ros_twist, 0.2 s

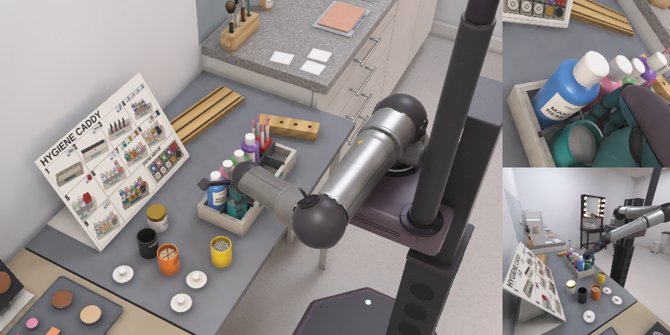R 423 95 84, 0 1 -100, 61 -79 -1, 31, tips 13 15 124, 16 78 125, 7 45 63, -10 43 56, -22 42 51. Base. Camera -170 1067 1357, 35 -61 -71, -87 -49 0

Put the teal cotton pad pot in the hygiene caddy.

twist: {linear: {x: 0.001, y: 0.001, z: 0.008}, angular: {x: 0.00, y: 0.00, z: 0.00}}
gripper: {position: 0.033}
thumb: {thumb_x: -0.002, thumb_y: -0.077, thumb_z: 0.008}
index: {index_x: -0.002, index_y: 0.073, index_z: 0.009}
middle: {middle_x: 0.000, middle_y: 0.000, middle_z: 0.000}
ring: {ring_x: 0.000, ring_y: 0.000, ring_z: 0.000}
little: {little_x: 0.000, little_y: 0.000, little_z: 0.000}
cmd_vel: {linear: {x: 0.000, y: 0.000}, angular: {z: 0.00}}
